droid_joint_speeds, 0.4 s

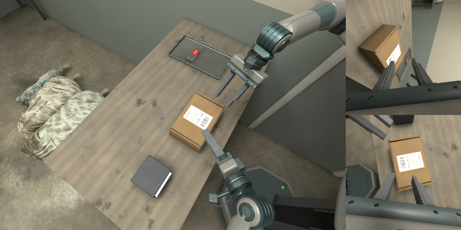R joints 102 42 -93 106 -78 67 -6, 619 -107 1039, 14 40 -91, 94 -33 0, 50. L joints 44 39 -44 139 -148 70 145, 595 66 1029, 73 -57 -39, 47 0 88, 50. Torso joints 672. Base. Camera 609 296 1607, 22 -37 -90, -84 -55 2

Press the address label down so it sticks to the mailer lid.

[0.00, 0.00, 0.00, 0.00, 0.00, 0.00, 0.00, 0.61, 0.00, 0.00, 0.00, -0.01, 0.01, -0.01, -0.01, 0.60, 0.000, 0.000, 0.000, 0.000]
